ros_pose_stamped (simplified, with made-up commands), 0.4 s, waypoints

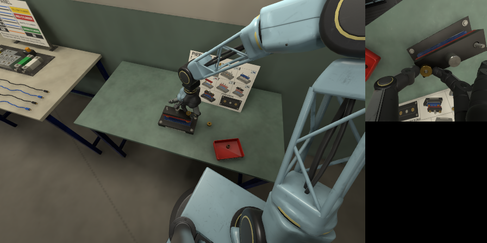R 407 455 145, 0 0 -100, 26 97 0, 26, tips 0 -26 176, 30 121 160, 0 23 178, -30 119 162. Camera -3 239 821, 43 27 -86, 53 -85 0
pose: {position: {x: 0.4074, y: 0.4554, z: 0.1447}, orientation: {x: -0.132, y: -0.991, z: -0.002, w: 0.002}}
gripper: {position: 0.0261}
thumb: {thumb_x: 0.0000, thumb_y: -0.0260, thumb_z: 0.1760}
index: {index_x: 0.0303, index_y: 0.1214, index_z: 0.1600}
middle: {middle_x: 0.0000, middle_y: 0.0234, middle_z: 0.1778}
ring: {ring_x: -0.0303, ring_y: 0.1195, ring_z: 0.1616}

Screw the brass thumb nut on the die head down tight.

pose: {position: {x: 0.4077, y: 0.4557, z: 0.1441}, orientation: {x: -0.330, y: -0.944, z: -0.002, w: 0.002}}
gripper: {position: 0.0085}
thumb: {thumb_x: 0.0000, thumb_y: -0.0138, thumb_z: 0.1715}
index: {index_x: 0.0303, index_y: 0.1099, index_z: 0.1682}
middle: {middle_x: 0.0000, middle_y: 0.0064, middle_z: 0.1718}
ring: {ring_x: -0.0303, ring_y: 0.1099, ring_z: 0.1686}
